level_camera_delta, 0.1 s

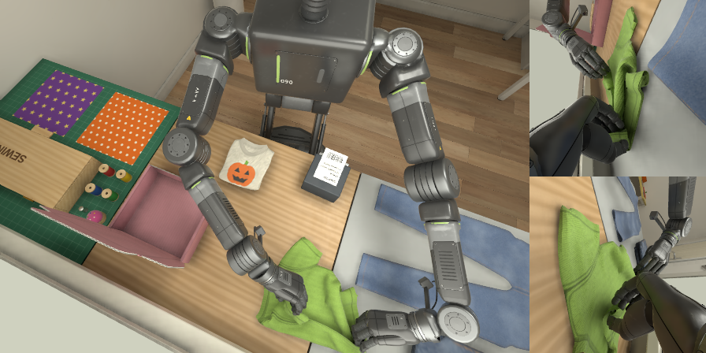R 55 746 -71, -1 83 -56, 100 -4 -8, 19, tips 15 29 124, 21 64 125, 4 64 125, -13 64 122, -28 66 109. L 259 743 -160, -24 80 -55, 95 6 -32, 20, tips 15 -29 124, 21 -64 125, 4 -64 125, -12 -65 121, -28 -66 110. Base. Camera 779, -1 93 37, 100 1 0

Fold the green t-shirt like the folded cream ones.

R501490510501504500507t500496500i500504500m500504500r500505500l500505500 L505491510500497501507t500503500i500496500m500496500r500496500l500496500 B500500500
